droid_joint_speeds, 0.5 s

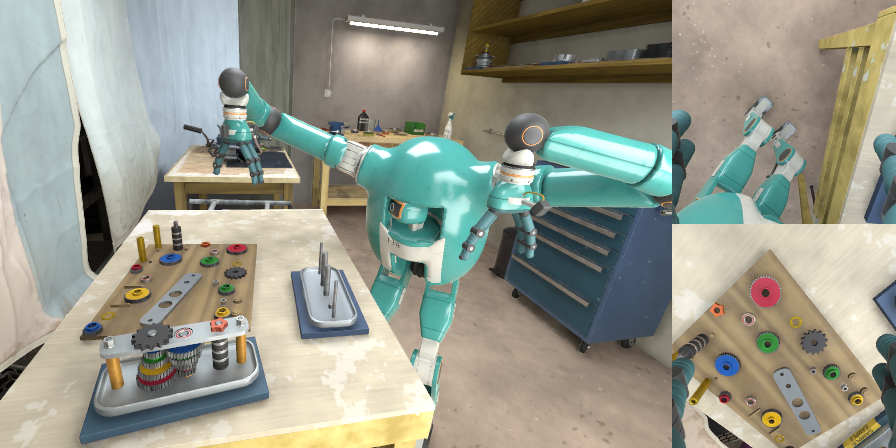R joints -47 106 99 102 111 -110 -64, 371 -449 264, 0 0 -100, 0 100 0, 126, tips 0 -75 146, 12 74 147, -12 74 147. L joints 115 89 -56 131 -62 100 26, 358 230 218, 0 1 -100, 69 -73 0, 126, tips 0 75 145, 12 -74 147, -12 -74 147. Torso joints 385. Base. Camera 1097 221 503, -84 -41 -36, -46 88 7

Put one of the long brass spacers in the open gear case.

[0.00, 0.00, 0.00, -0.01, 0.00, 0.00, -0.01, 0.00, 0.000, 0.000, 0.000, 0.000, 0.000, 0.000, 0.000, 0.000, 0.000, 0.00, -0.01, 0.00, -0.01, 0.00, 0.00, 0.00, 0.00, 0.000, 0.000, 0.000, 0.000, 0.000, 0.000, 0.000, 0.000, 0.000, 0.000, -0.006, -0.042, 0.042]
